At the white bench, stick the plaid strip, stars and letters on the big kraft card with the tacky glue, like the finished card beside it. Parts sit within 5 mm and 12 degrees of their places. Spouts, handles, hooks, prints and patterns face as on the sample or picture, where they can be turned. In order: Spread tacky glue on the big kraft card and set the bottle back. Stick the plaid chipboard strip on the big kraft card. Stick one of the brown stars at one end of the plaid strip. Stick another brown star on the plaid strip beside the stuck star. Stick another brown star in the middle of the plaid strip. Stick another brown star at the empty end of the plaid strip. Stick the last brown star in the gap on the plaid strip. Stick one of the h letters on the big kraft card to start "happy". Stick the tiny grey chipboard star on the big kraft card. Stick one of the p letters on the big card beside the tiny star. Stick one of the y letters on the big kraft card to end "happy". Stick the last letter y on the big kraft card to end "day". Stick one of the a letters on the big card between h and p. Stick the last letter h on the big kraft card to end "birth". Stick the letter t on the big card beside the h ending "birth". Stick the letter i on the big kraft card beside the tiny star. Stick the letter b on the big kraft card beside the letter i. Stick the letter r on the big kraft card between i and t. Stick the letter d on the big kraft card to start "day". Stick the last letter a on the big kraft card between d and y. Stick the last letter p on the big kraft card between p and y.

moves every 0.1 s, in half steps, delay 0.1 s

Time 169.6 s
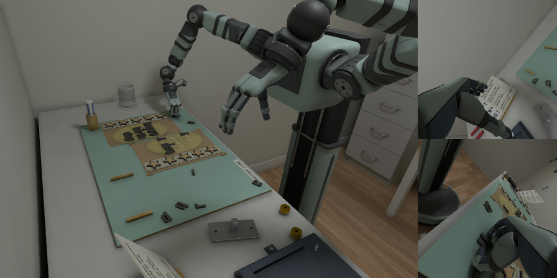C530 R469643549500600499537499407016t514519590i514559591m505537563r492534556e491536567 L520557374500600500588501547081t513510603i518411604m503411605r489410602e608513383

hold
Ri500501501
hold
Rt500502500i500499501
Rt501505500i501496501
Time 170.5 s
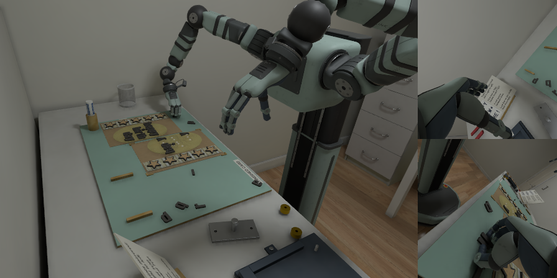C530 R469643549500600499537499407009t514524591i515554591m505537563r492534556e491536567 L520557374499600500588501547081t513510603i518411604m503411605r489410602e608513383

Rt500499500i500499500r500500499
Rt500502498i500498498m500500498r500500498
Rt500505498i501496498m500500497r500500497
R503494502
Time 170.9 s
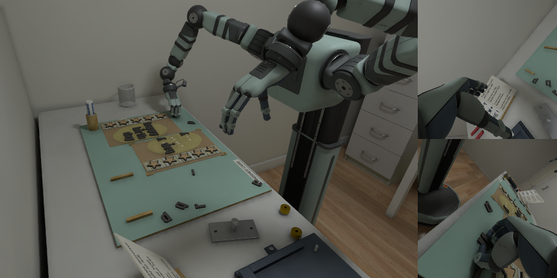C530 R469643549500600499537499407009t514524590i515553591m505537561r492534554e491536567 L520557374499600500588501547081t513510603i518411604m503411605r489410602e608513383

R502486501t501506498i501494498m500500497r500500498
R502478501i501493498m500500497r500500498
R503474500r500500498
R503476500m500500497r500500498
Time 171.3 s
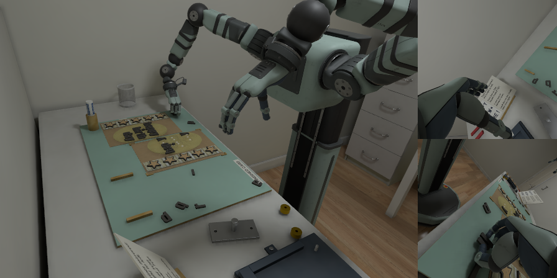C530 R469639549500600499537499407008t515524590i515553592m506537557r492534551e492533567 L520557374500600500588501547081t513510603i518411604m503411605r489410602e608513383

R503484500
R503492500m500500498r500500498
Rm500500498r500500498
hold
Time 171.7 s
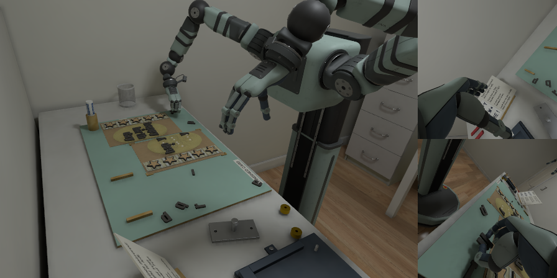C530 R469637549500600499537499407008t515524590i515553592m506537554r492534549e493531567 L520557374499600500588501547081t513510603i518411604m503411605r489410602e608513383

hold
R502494487m500501498r500501499
R503490470500498500500
R503492447500496500500e494490478
R504496425500494500500
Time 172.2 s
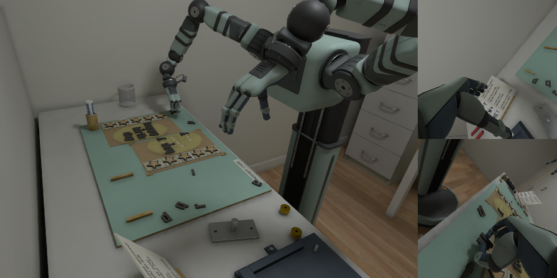C530 R469636546500600499538499407009t515524590i515553592m506538553r492535548e493530565 L520557374500600499588501547081t513510603i518411604m503411605r489410602e608513383

R504498405500492500500r500501499
R504500395500492500500
R506498389499492502500
R507498392499490502500
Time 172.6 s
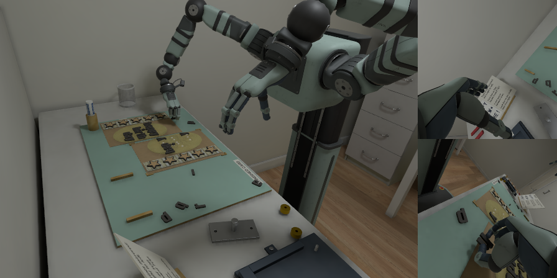C530 R469636523500600499543499410009t515524590i515553592m506538552r492536547e489528552 L520557374500600500588501547081t513510603i518411604m503411605r489410602e608513383

R505498401500492500500
R503500414500494500500
R504504435500494500500
R504510458
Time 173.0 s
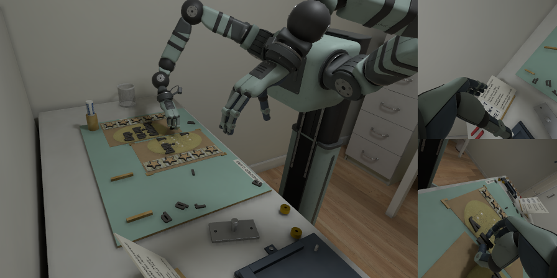C530 R470636504500600499548499412009t515524590i515553592m506538552r492536547e487529542 L520557374499600500588501547081t513510603i518411604m503411605r489410602e608513383

R501514478499498502500
R502518494
R501516498
R502514501
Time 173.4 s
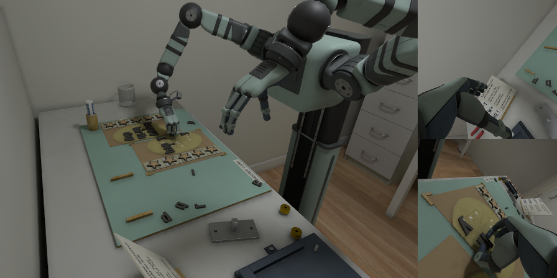C530 R470639498500600499550500413009t515524590i515553592m506538552r492536547e486532538 L520557374499600500588501547081t513510603i518411604m503411605r489410602e608513383

hold
hold
hold
hold
hold
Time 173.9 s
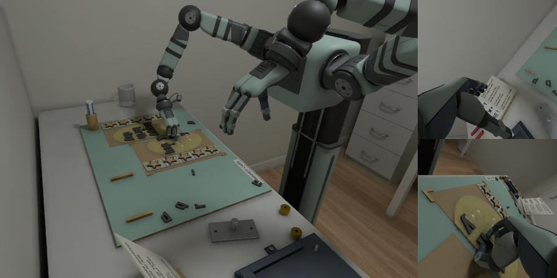C530 R470641498500600499550499413009t515524590i515553592m506538552r492536547e485534538 L520557374499600500588501547081t513510603i518411604m503411605r489410602e608513383

R500500503
hold
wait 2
Rt500503499i501496499
Rt501500500i500499500
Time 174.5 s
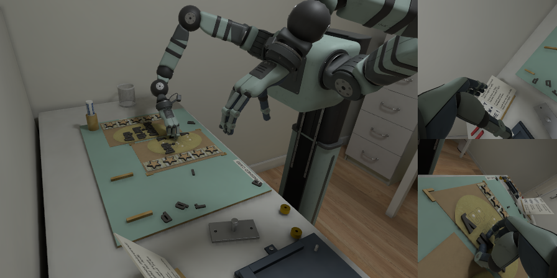C530 R470641498500600499550499413009t515524591i515553592m506538552r492536547e485534538 L520557374499600500588501547081t513510603i518411604m503411605r489410602e608513383

Rt500499500i500501500
hold
Rt500498500i500502500
Rt500498500
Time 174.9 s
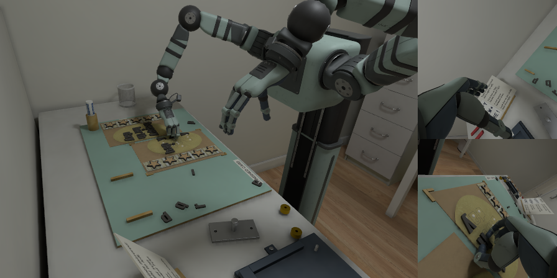C530 R470641498500600499550499413011t515523591i515554592m506538552r492536547e485534538 L520557374499600500588501547081t513510603i518411604m503411605r489410602e608513383

Rt499496500i499504500
Rt499498500m500499504r500499503
Rm500498506r500498505
Rm500499507r500498506
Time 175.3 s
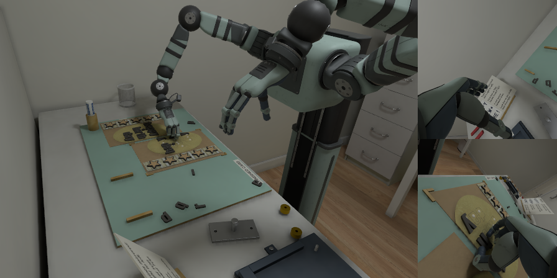C530 R470641498500600499550499413015t514520591i514558592m506537556r492535549e485534538 L520557374499600500588501547081t513510603i518411604m503411605r489410602e608513383

R502492501m500500505r500499505
R502484504m500500504r500500504
R500480513
R497480530
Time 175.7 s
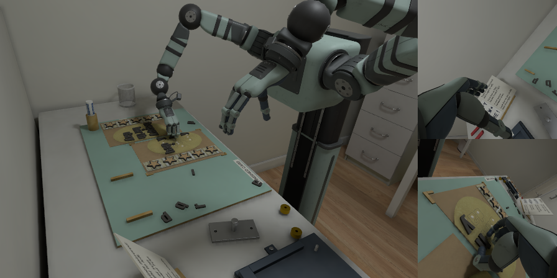C530 R470639499499600499550499413015t514520591i514558592m506536561r492534555e486532539 L520557374499600500588501547081t513510603i518411604m503411605r489410602e608513383

R494486554500502500500
R490494576
R488498592500502500500
R486498598
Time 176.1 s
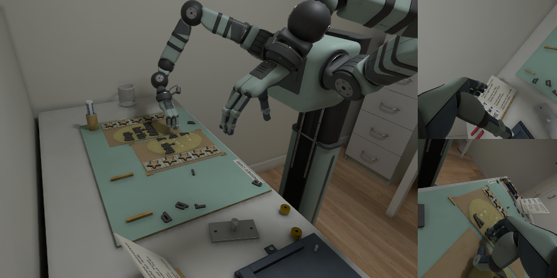C530 R468637515499600499549499413015t514520591i514558592m506536562r492534555e487530547 L520557374499600500588501547081t513510603i518411604m503411605r489410602e608513383

R486498600500502500500m500500501
R486498600500502500500
R488498599500502500500
R488498599500502500500
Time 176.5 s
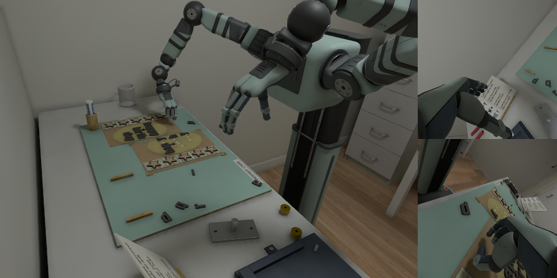C530 R465637534499600499548499412015t514520591i514558592m506536562r492534555e489532556 L520557374499600500588501547081t513510603i518411604m503411605r489410602e608513383

R489500590500502500500
R490500576500502500500
R492498560
R494498544
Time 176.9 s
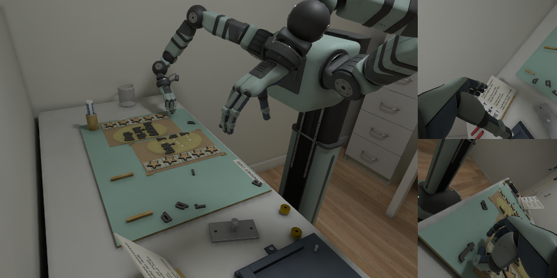C530 R462637552500600498546499411015t514520591i514558592m506536563r492534555e491536566 L520557374499600500588501547081t513510603i518411604m503411605r489410602e608513383

R497498530502502501500
R500498520
R502498511
hold
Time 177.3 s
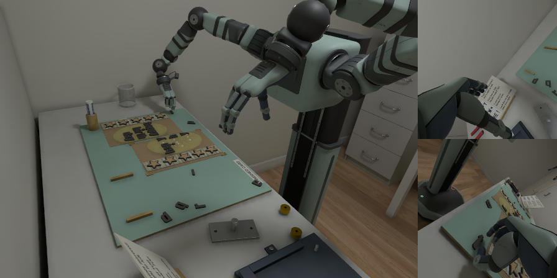C530 R461637559499600499545499411015t514520591i514558592m506536563r492534555e492538570 L520557374500600500588501547081t513510603i518411604m503411605r489410602e608513383

R502498501
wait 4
R502498497
hold
R502498497
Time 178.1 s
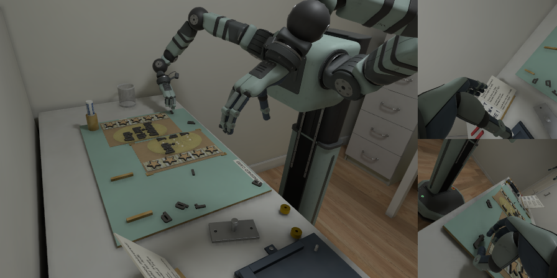C530 R461637559499600499545500411015t514520591i514558592m506536563r492534555e492538571 L520557374500600500588501547081t513510603i518411604m503411605r489410602e608513383

hold
hold
R504498498500504500500t500499500i500502500
R504498498500508500500t499496500i499505500
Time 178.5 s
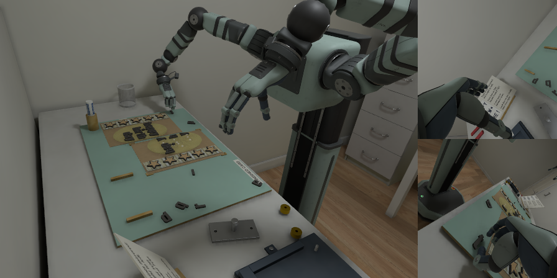C530 R461637559499600499545500411015t514520591i514558592m506536563r492534555e493538570 L520557374500600500588501547081t513510603i518411604m503411605r489410602e608513383

R505498496500508500500t499492500i499508499
R505498496500508500500
R504498498500508500500
R504498498e506498509
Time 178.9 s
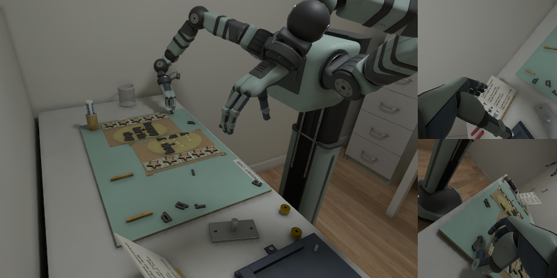C530 R462637558499600499539499408026t513513591i513566591m506536563r492534555e493537571 L520557374500600500588501547081t513510603i518411604m503411605r489410602e608513383

R504498498500502500500
hold
hold
hold
